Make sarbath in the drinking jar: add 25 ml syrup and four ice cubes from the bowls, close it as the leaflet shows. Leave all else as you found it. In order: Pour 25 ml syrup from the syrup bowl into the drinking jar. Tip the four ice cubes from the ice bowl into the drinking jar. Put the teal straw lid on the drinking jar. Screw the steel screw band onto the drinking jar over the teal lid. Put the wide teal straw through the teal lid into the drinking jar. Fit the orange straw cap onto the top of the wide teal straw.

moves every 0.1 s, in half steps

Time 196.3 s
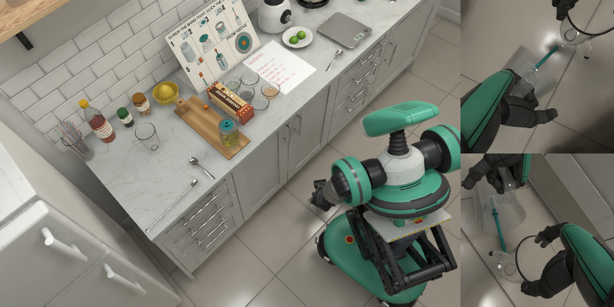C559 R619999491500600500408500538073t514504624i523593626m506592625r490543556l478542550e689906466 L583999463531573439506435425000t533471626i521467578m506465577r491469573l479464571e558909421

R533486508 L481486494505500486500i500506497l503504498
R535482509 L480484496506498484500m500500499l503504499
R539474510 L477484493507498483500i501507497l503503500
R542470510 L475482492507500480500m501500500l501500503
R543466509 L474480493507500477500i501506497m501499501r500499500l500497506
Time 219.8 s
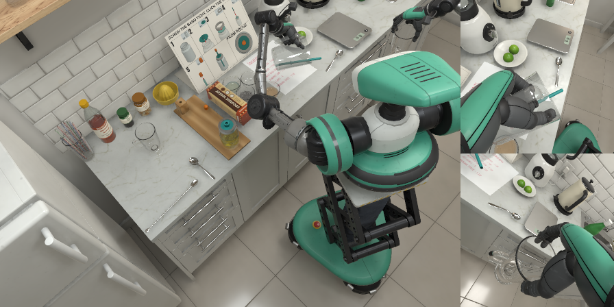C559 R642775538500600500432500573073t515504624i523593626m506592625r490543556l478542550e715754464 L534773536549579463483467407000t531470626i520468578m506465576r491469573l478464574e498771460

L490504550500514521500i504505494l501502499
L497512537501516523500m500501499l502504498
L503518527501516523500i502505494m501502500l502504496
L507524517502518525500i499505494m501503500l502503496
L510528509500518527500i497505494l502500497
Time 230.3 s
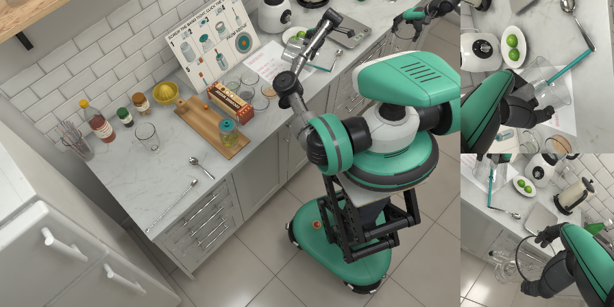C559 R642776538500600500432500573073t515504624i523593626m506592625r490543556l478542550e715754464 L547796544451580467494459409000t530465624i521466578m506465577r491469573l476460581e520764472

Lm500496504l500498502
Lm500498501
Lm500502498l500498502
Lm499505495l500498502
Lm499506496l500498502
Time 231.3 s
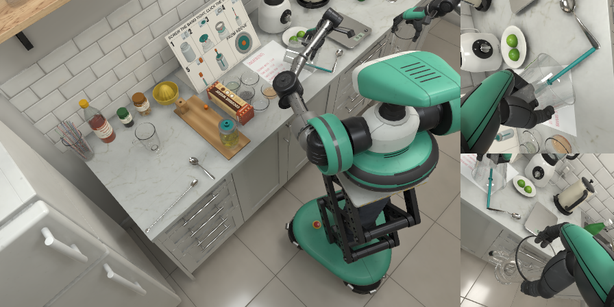C559 R642776538500600500432500573073t515504624i523593626m506592625r490543556l478542550e715754464 L547796544451580467494459409000t530465624i521467578m506467575r491469573l477455587e520764472

Ll499499502
Li500506497l499499502
Li500505496l498499502
Li499505495l498499501
Ll497499502
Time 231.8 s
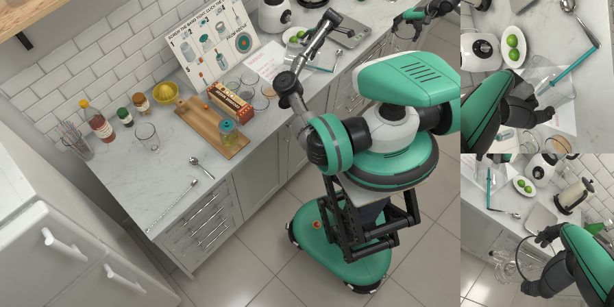C559 R642776538500600500432500573073t515504624i523593626m506592625r490543556l478542550e715754464 L547796544451580467494459409000t531466624i521467578m506466576r491469573l475453590e520764472

Lr500499500l497499502
Li500504496l497499502
Ll497499501
Li501505495l497499501
Li501506496l496499501
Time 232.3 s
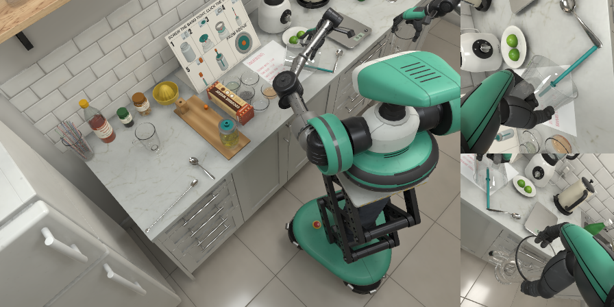C559 R642776538500600500432500573073t515504624i523593626m506592625r490543556l478542550e715754464 L547796544451580467494459409000t530465624i521467577m506466576r491468573l472450592e520764472

L499496499i501506497r500501500l496499501
L496496502l496499501
L493494502500498497500i500506497r500502499l497499501
L490492502498498496500l497499501
L485490502498500493500r500501498l497499501
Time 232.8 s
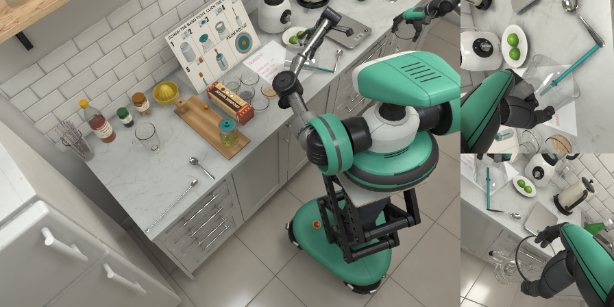C559 R642776538500600500432500573073t515504624i523593626m506592625r490543556l478542550e715754464 L546795545452581466494458409000t531466624i521467578m506466576r491470574l469447594e520764472

L483488504498500493500i499506497r500500497
L482490503498500493500r500499497e489488498
L480490504500500494500r500499497
L476494506500500494500r501499499
L473494506t500489497r501499500
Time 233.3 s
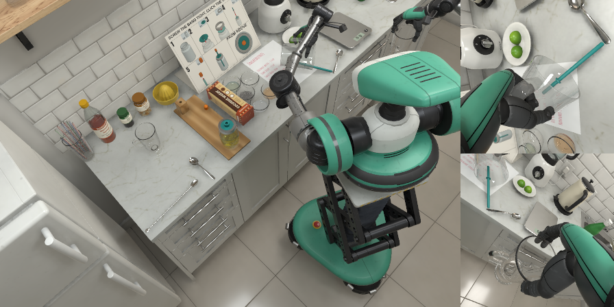C559 R642776538500600500432500573073t515504624i523593626m506592625r490543556l478542550e715754464 L541793546457583465491457410000t530466624i521467578m506466576r491468572l468445595e517762471

L469496508500500497500i500507497r501500502
L468496509500500497500i501507497r500501503
L466498508498498496500t501489497r499502503
L466498508i501506496r498502502
L466498508500500497500t500489498i500505495r498502499l498500500
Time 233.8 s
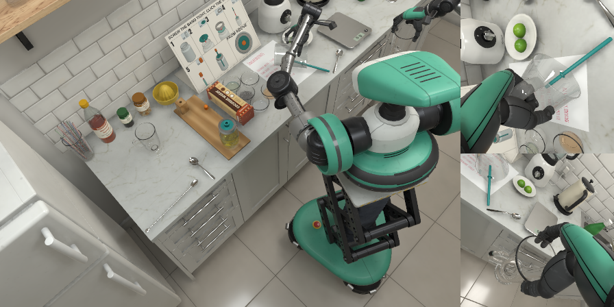C559 R642775538500600500432500573073t515504624i523593626m506592625r490543556l478542550e715754464 L532793548460584463490456411000t531465624i521468578m506466576r491469576l468445595e515761471

L469498508i500503496r498501496l497499501
L469498508i500503497r499500494l496499501
L468498509501500499500i500504495r501499494l497499501
L466498508t500489497i499505495r503498495
L466500508i499506496
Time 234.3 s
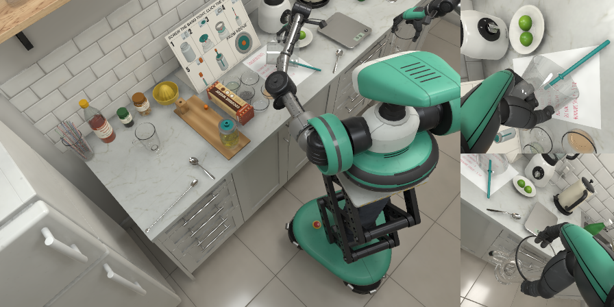C559 R642776538500600500432500573073t515504624i523593626m506592625r490543556l478542550e715754464 L524793551462585463489456411000t530465624i521467577m506466576r490469571l465442597e513760470

L466500508i499506497r503499500
L469500508i500506497r502500503
L473498506i501507497r500501505
L479498506r498501505
L486498504r497502505
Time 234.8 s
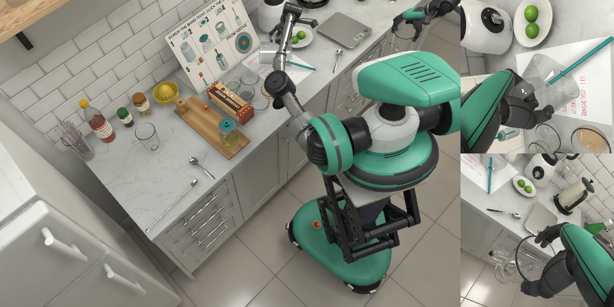C559 R642775538500600500432500573073t515504624i523593626m506592625r490543556l478542550e715754464 L516793553462585463490456411000t530464623i521467578m506466576r492468575l465442597e513759470

L492498501i500505496r497502502
Li500503497r497502497
L499498499r498501493l497499500
Lr501501493l497499501
Li500505496r503500493
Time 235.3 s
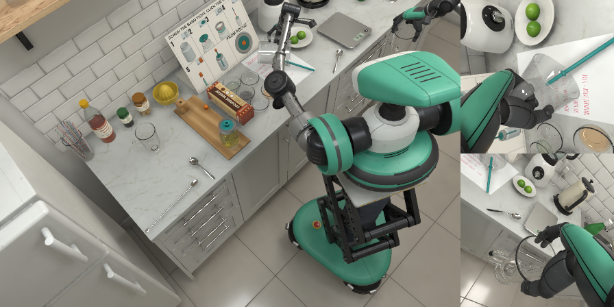C559 R642775538500600500432500573073t515504624i523593626m506592625r490543556l478542550e715754464 L515793553462585463489456411000t530463623i521467577m506466576r489470573l464441597e513759470

L500498500r503499495
Li499506497r503497497
Lr502497500
Lr501498504
Lt501490497i500506497r499499507
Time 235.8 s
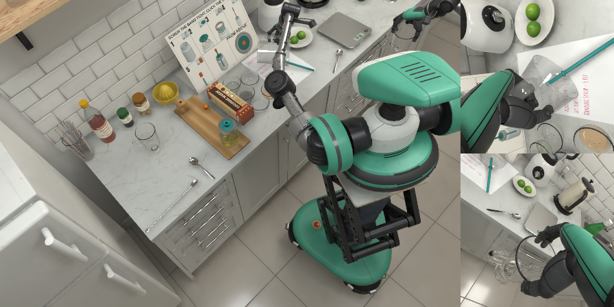C559 R642776538500600500432500573073t515504624i523593626m506592625r490543556l478542550e715754464 L515793553462585463489456411000t530463623i520467577m506466576r493467571l463440598e513759470

Li501507497r497500506
Lr497502504
Li500506496r498504500l498500500
Li500504496r498505496l497499500
Li500503497r499504492
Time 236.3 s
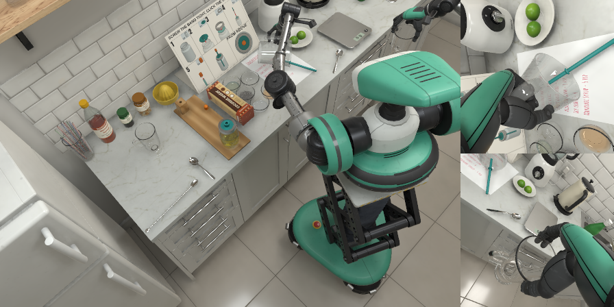C559 R642776538500600500432500573073t515504624i523593626m506592625r490543556l478542550e715754464 L515793553462585463489456411000t531464623i521468577m506466576r489470577l463439598e513759470

Lr501502490
Lt500490498i500504496r504500492
Li500506496r503498495
Lr503496500
Li499506497r501495504
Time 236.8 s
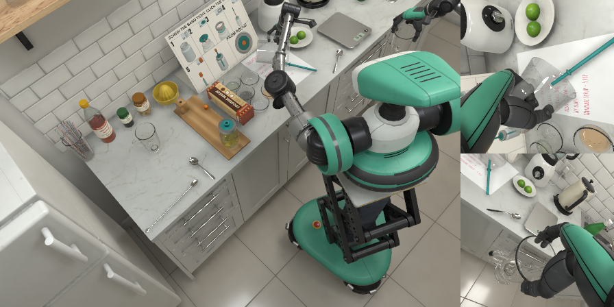C559 R642776538500600500432500573073t515504624i523593626m506592625r490543556l478542550e715754464 L515793553462585463489456411000t530463623i521467577m506466576r492469569l462438598e513759470

Lr500496506
Lr498498509
Lt501489497i500507497r497500507
Li500506496r498503503
Li500504496r498506497l498500500
